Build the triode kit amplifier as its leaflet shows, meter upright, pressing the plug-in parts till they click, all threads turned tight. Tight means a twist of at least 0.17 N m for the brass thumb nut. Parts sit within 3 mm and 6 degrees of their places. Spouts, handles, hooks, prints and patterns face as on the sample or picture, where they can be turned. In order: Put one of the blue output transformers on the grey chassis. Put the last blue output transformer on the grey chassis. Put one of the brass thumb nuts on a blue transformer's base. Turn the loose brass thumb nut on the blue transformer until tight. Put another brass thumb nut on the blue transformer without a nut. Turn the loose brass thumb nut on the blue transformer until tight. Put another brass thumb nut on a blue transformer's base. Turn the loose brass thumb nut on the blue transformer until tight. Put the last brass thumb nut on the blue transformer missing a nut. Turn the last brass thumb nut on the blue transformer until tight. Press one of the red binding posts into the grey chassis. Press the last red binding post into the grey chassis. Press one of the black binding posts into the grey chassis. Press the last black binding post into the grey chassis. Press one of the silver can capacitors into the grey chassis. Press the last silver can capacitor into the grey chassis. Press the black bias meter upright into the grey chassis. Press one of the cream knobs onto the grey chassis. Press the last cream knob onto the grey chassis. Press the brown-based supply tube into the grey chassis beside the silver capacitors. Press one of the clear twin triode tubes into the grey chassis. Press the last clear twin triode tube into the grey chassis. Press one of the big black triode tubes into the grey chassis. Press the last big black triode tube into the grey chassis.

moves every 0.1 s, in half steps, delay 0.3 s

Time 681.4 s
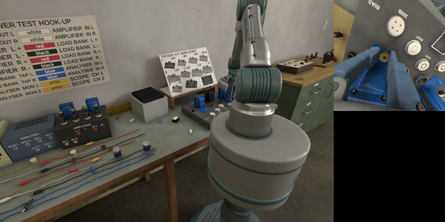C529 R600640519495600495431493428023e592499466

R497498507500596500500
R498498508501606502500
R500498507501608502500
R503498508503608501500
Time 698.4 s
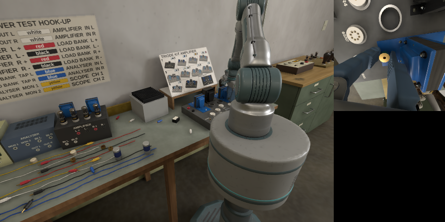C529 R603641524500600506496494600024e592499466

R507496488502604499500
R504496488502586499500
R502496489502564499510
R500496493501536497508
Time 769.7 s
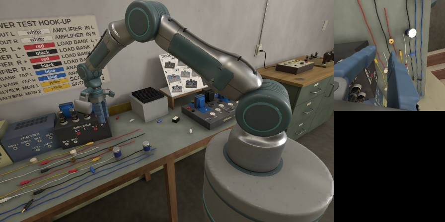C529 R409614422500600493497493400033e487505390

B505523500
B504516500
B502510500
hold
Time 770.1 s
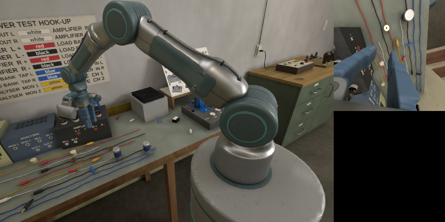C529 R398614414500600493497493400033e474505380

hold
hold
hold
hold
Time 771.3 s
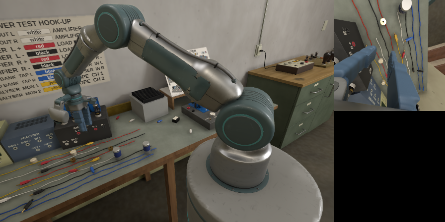C529 R392616411499600493490493401036e469507377

R433560461504552499500
R436562461504550499500
R447562468503542501500
R463562477503532501500
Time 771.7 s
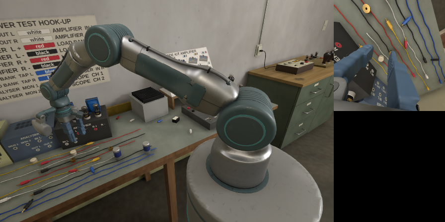C529 R379627403500600497458497409040e461518374

R478558486501520502500
R493550493501510502500
R499536498
R502522499
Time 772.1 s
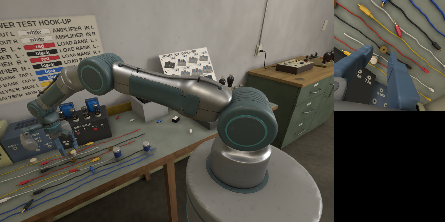C529 R368642397501600500434500425040e451539370

R502508499
hold
hold
hold
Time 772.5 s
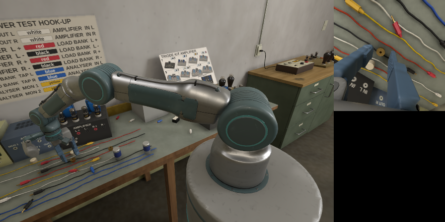C529 R368648396500600500432500426040e450544369

R506498506
R507502510
R507510510
R506518508
R505522504
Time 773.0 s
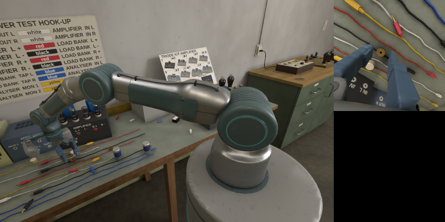C529 R368649397500600500433500426040e450544370

R504522502
R507516503
R509510506
hold
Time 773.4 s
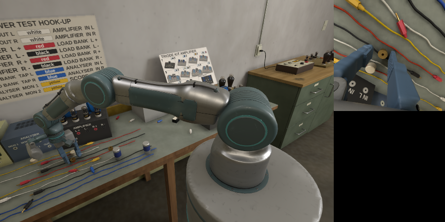C529 R368653398500600500433500426040e450547371

hold
hold
R504496499500500500496
hold
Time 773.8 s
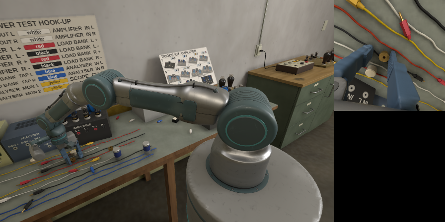C529 R369656399500600500433500426040e450549371

hold
hold
R503498501501500502464
hold
R504496499500500500500
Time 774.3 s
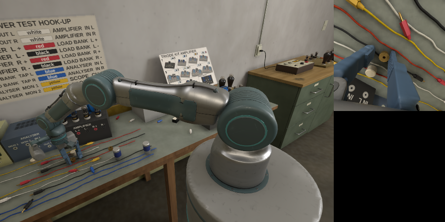C529 R369656399500600500433500426036e450549371

hold
hold
hold
R503482501
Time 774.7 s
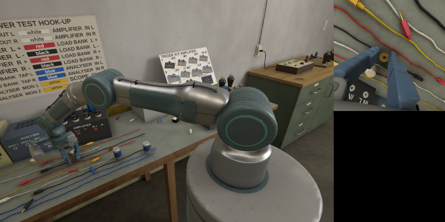C529 R369656399500600500433500426024e450549371

R507468503
R524452511
R547448519
R569448531
R586456539
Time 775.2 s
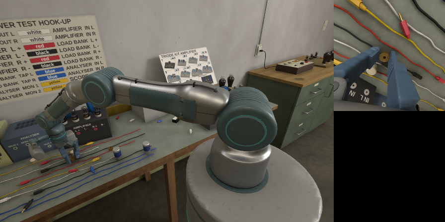C529 R369653400500600500433500426024e451546371

R595462545
R598468545
R599472544
R599476547
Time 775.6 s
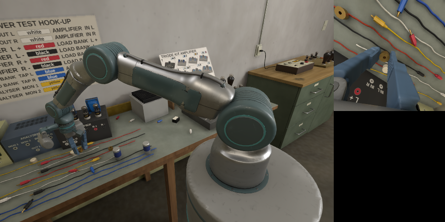C529 R382643406499600500433500426024e457527375

R599476547
R599478547
R599478547
R599480547
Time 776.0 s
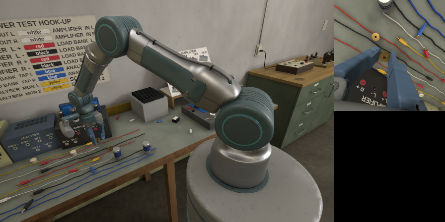C529 R403638416499600500433500426024e468512381

R599480544
R598478545
R598478545
R599478547501502497500
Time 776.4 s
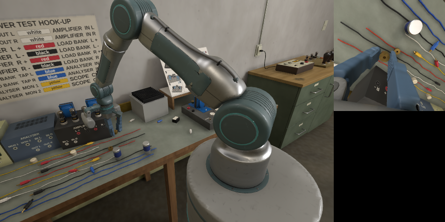C529 R423634426499600500433499426024e479502387

R599480547
R598480545
R598478545
R598478545
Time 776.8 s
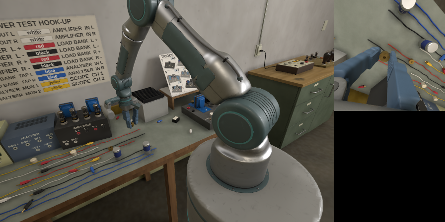C529 R444630436499600500432499426024e491494392

R597480544
R597480544
R598478545
R598478545
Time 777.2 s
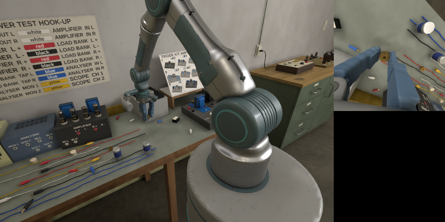C529 R465626447499600500432499427024e503489396

R598480543
R597478544
R597478544
R597480544
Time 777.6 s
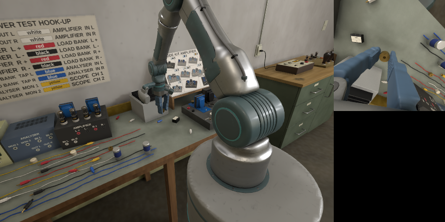C529 R488621458499600500432499427024e518486401

R597480544
R597480544
R597480544
R597484544
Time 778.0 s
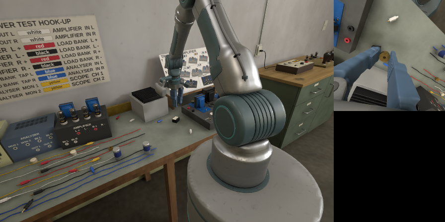C529 R506618467499600500432499427024e527485403

R597488544501502497500
R595490542
R585496537
R572506532
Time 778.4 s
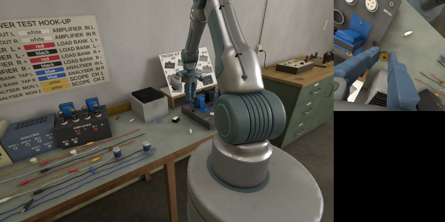C529 R527614477499600499432499427024e537487407

R552518523
R534526516
R518528505
R504524499
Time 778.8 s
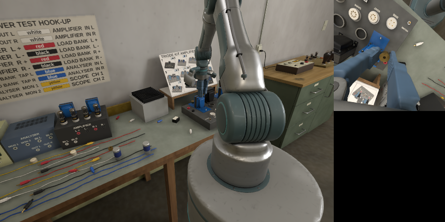C529 R547615487500600499431499427024e547493413

R499512496
hold
hold
hold
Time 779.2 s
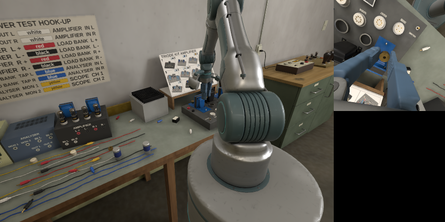C529 R550621488500600500431500427024e548496415

hold
R498498497
R497498495
hold
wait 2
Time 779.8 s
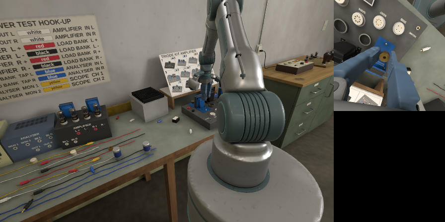C529 R550621488500600500431500427024e548496415

R504512495
R508530494
R508544494
R507546496
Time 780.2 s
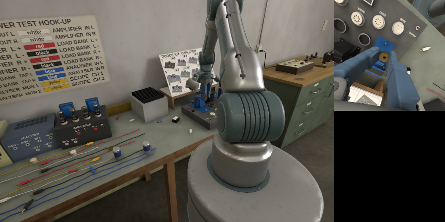C529 R550621488500600500431500427024e548495415

R504544495
R502538496
R502528496
R501518497
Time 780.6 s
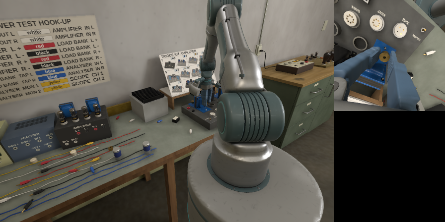C529 R551631488500600499431500427024e549500419

hold
hold
hold
hold
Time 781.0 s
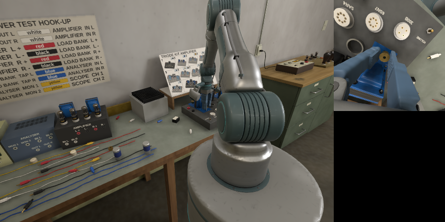C529 R552638488500600500431500427024e549504422

R502498499501502502500
R502500499
R503502498
R501502497500502500500
R499502498500514500500
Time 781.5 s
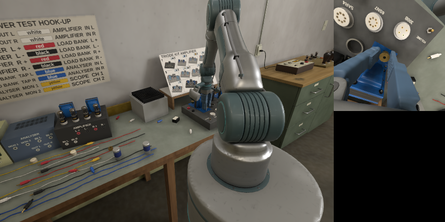C529 R552638488500600500431500428024e550504422

R497504499500526500500
R498504501502532499500
R500502500502530499500
R499500498500518500500
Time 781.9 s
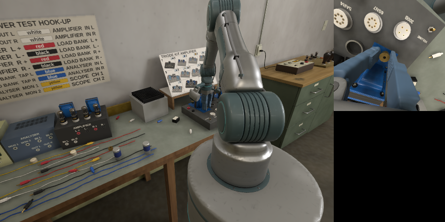C529 R552639488499600500428499431024e550505422

hold
hold
hold
R501498497
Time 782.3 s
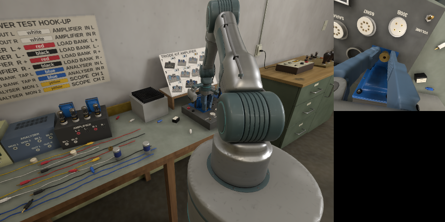C529 R551640488500600500416500446024e550506423

R501500497500504500500
R499500498499526506500
R497498499497552509500
R498498504497580509500
R499498506499600510500
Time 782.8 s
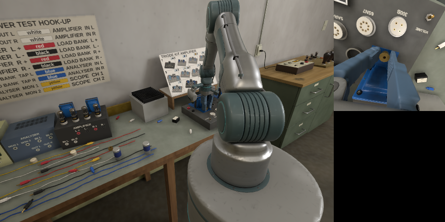C529 R551640488500600500415500448024e550506423

R500500507501610509500
R503500508502614506500
R506500506501614504500
R508500504502614503500
